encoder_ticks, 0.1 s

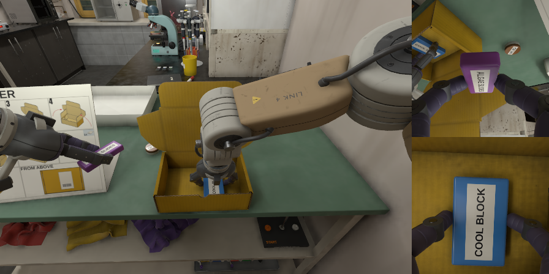R joints 115 -7 -118 87 -62 3 -85, 466 -44 20, 34 0 -94, -1 -100 0, 54, tips 0 -36 146, 0 35 146. L joints 121 54 -81 135 -74 2 53, 410 197 201, 53 -37 -76, 58 81 0, 26, tips 0 22 145, 0 -20 146. Torso joints 382. Base. Head -3 38. Camera 121 -3 463, 78 -4 -62, -5 -100 0
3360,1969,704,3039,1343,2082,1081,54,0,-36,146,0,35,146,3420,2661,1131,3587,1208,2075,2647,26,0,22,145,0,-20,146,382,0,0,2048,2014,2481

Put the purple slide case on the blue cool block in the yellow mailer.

3360,1970,704,3040,1343,2082,1082,62,0,-41,146,0,40,146,3420,2661,1132,3587,1208,2075,2647,12,0,7,140,0,2,137,382,0,0,2048,2016,2481
